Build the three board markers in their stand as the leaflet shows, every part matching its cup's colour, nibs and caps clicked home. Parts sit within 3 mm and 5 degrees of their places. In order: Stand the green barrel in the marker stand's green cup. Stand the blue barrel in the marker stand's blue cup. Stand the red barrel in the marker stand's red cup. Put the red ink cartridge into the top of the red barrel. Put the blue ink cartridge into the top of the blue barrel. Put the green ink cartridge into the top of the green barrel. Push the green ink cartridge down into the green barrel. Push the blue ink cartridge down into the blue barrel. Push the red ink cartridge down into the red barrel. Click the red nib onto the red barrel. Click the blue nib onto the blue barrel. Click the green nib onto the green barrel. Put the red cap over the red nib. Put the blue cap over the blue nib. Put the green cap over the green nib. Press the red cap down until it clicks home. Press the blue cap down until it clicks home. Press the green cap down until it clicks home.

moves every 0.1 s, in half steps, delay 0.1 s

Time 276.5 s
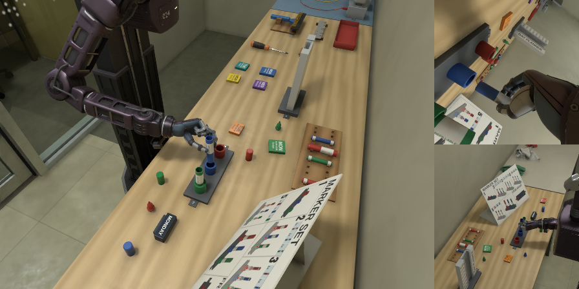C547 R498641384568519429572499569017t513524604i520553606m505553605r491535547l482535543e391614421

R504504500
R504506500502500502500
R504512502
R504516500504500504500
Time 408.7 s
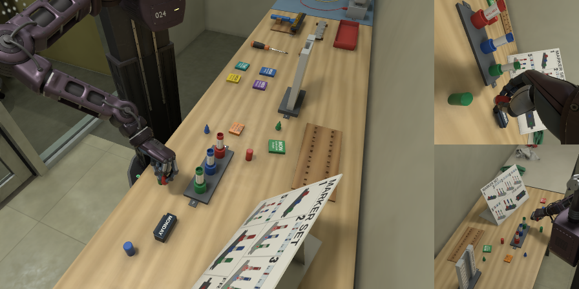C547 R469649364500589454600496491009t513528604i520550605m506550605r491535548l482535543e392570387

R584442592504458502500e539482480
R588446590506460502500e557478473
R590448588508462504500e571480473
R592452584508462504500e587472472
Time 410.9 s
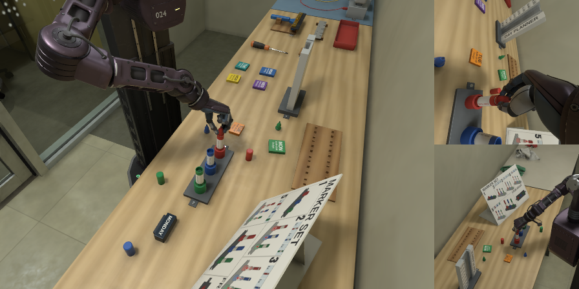C547 R506640400517594469590498545009t513528604i520550605m506550605r491535547l482536542e425567378

hold
hold
R498508496
R498498498
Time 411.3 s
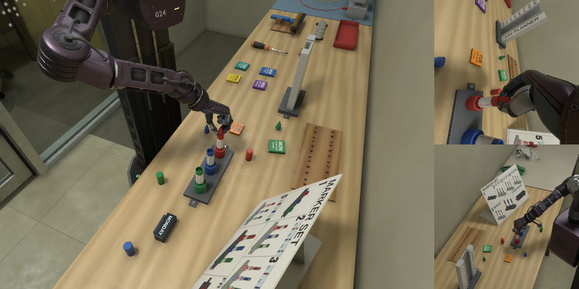C547 R506641400519593469589497545009t512527604i519549604m505549604r491535547l482536542e425568379

R500492498
R500490500
R500490502t500511497r500501500
hold
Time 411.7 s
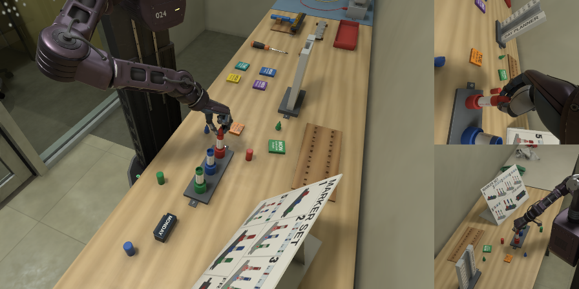C547 R506640400517594469590498544009t513527604i520549605m505549605r491535547l482536542e424567378

hold
hold
hold
R500502502t501508498i499496499m500496499
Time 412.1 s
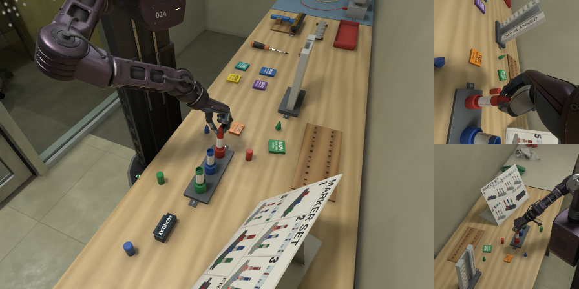C547 R506639400517594469590498545009t512528604i520549605m505549605r492536547l482536542e424566378

R500504504498500498500t500503499i500499499m500499499
Rt500499500i500501500m500501500
R498500504t500497500i500503500m500503500
R498496504t500495500i500505500m500505500
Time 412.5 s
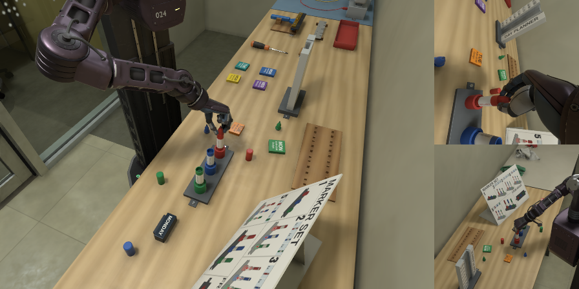C547 R506640400518593469590497545012t512526604i520550605m506551605r492536547l482536542e424567378

R498486506t500487500i500513500m500514500r500499504l500499503
R496474510t500495500i500506500m500506500r500499503l501498504
R489464521500496500500t500494500i500507500m500507500r500498506l501498505
R481464531498490498500r500500503l500499503
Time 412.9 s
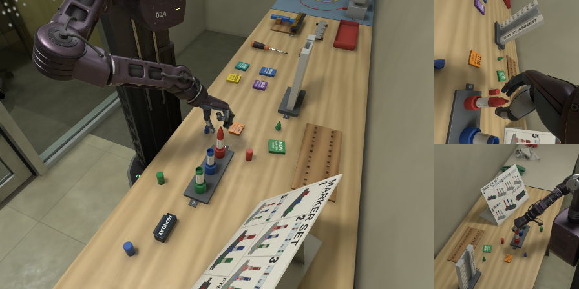C547 R505637401518593469589497545030t512518604i520560605m506561605r492535550l482534546e423566378

R470486547498476498500r500500503l500500502e480484499
R459516564496464498500r500500502l500500501e484500501
R451546578494452498500l500500501
R448564588494446498500l500500501
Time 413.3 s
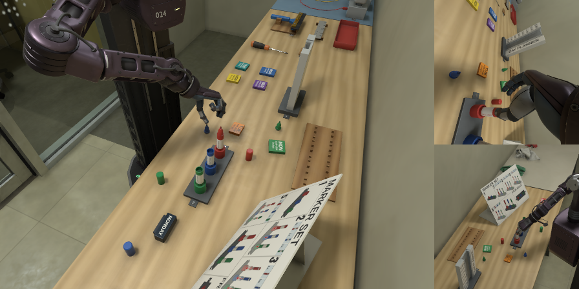C547 R499636410525592470580497560035t512515604i520563605m506563605r492534554l482533548e420564378

R450568592494446498500r500500501l500500501
R456564588494450496500
R469548567496460496500
R480532545498472498500r500499501
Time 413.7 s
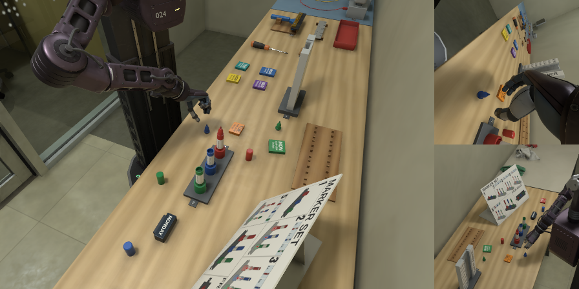C547 R490648427536590477555499583035t512515604i520563605m506563605r492534555l482533549e421572379

R491516524498486500500
R496506510
hold
Rl501499501
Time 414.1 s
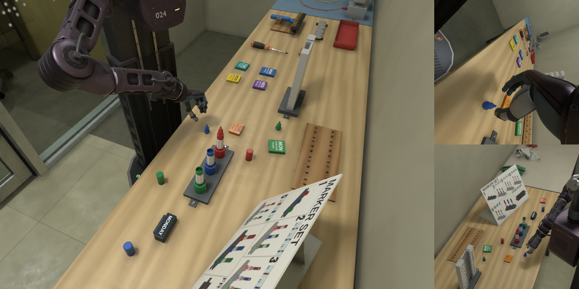C547 R488651431538590479547500588035t512515604i520563605m506563605r492533556l482533549e422575380

hold
R504506500t500505500i500496500m500495500
R508516500
R514532497t500501500i500501500m499500500
R522546495t501505499i500498500m500498500r500501499l500500499
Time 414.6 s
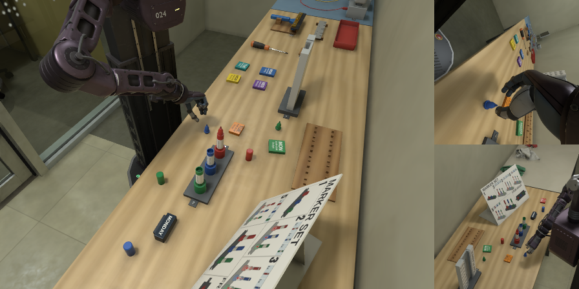C547 R489653431538590479547500588027t512519604i520559605m506559605r492533556l482533550e423575380

R526554491t500499500i500501500m499500500l500501500
R524548491t501504499i500498500m500497499r500500499l500500499
R516536493t500503500i500496500m500496500r500500501l500500501
R510522498
